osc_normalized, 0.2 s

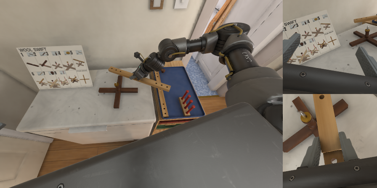R 569 -116 1007, 46 49 -74, 73 -68 0, 36. L 410 479 1144, 77 -63 -8, -61 -68 -41, 110. Base. Head -19 57. Camera 117 -23 1485, 52 -18 -84, -32 -95 0

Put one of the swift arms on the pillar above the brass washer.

[0.063, 0.298, -0.002, -0.004, 0.002, 0.211, 1.00, 0.000, 0.000, 0.000, 0.000, 0.000, 0.000, -1.00, 0.000, 0.000, 0.000, 0.000, 0.000]
